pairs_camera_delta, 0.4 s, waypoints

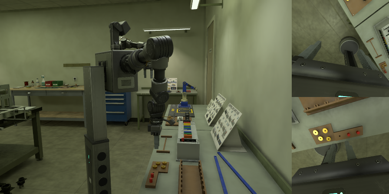R 58 255 1186, 2 99 15, -16 15 -98, 29. L 23 -191 2134, 2 99 15, 49 12 -86, 110. Base. Camera 605, -2 -99 -15

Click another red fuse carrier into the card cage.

R: position x=-26 y=+75 z=-26 rotation rx=+0.1 ry=+0.0 rz=-0.1 | L: position x=+0 y=+0 z=+0 | base forward=+0 left=+0 turn_left=+0.0
